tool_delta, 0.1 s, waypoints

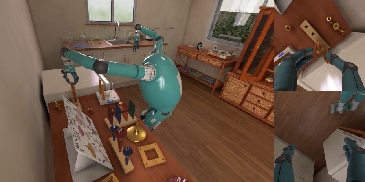R 25 407 1656, 0 100 0, -27 0 -96, 126, tips 0 -75 146, 12 74 147, -12 74 147. L -465 530 965, 0 100 1, -97 0 24, 31, tips 0 25 146, 12 -23 146, -12 -24 146. Base. Camera 737, 4 51 86, 100 -8 0

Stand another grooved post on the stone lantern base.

R500500500500500500500i500500500m500500500 L500501516500500500499t500500500i500500500m500500500 B500500500
